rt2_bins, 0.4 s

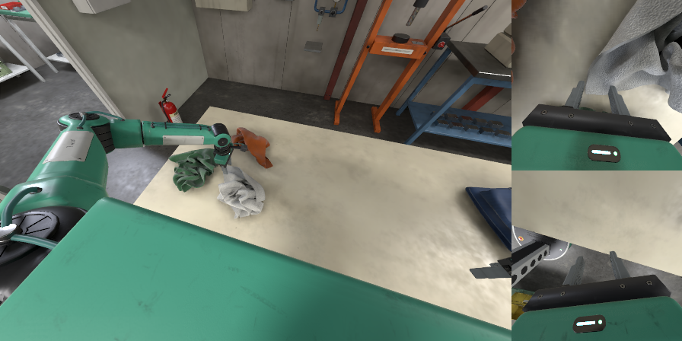R 328 -499 1021, 1 0 -100, 48 -88 0, 50. L 553 300 824, 0 0 -100, -100 -6 1, 47. Base. Head 17 54. Camera 123 21 1491, 55 17 -82, 30 -95 0

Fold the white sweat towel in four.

0 128 128 128 128 128 128 140 128 127 121 128 128 128 145 128 128 128 128 128
